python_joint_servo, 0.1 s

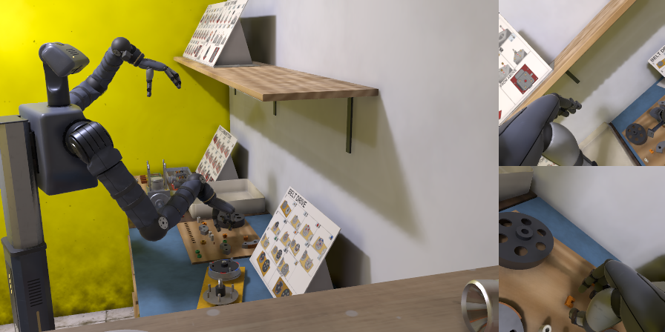R joints 25 15 -34 92 -4 -84 55, 579 -165 851, 0 0 -100, 92 -39 0, 16, tips 15 25 125, 15 68 125, 6 43 74, -10 40 66, -21 39 60. L joints 110 37 -60 113 80 -92 48, 469 71 1373, 25 -6 -97, -85 46 -24, 96, tips 15 12 123, 21 -106 124, 4 -106 125, -13 -107 122, -28 -104 102. Torso joints 769. Camera -460 -1789 1609, 56 79 -26, 81 -58 -1
right.servo_j([0.435, 0.266, -0.588, 1.610, -0.076, -1.459, 0.959])
right.gripper.move(0.016)
right.move_thumb(0.015, 0.025, 0.125)
right.move_index(0.015, 0.068, 0.125)
right.move_middle(0.006, 0.043, 0.074)
right.move_ring(-0.010, 0.040, 0.066)
right.move_little(-0.021, 0.039, 0.060)
left.servo_j([1.924, 0.637, -1.042, 1.968, 1.398, -1.605, 0.837])
left.gripper.move(0.096)
left.move_thumb(0.015, 0.012, 0.123)
left.move_index(0.021, -0.106, 0.124)
left.move_middle(0.004, -0.106, 0.125)
left.move_ring(-0.013, -0.107, 0.122)
left.move_little(-0.028, -0.104, 0.102)
torso.move(0.769)

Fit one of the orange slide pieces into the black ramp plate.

right.servo_j([0.427, 0.248, -0.597, 1.560, -0.100, -1.417, 0.982])
right.move_index(0.016, 0.068, 0.126)
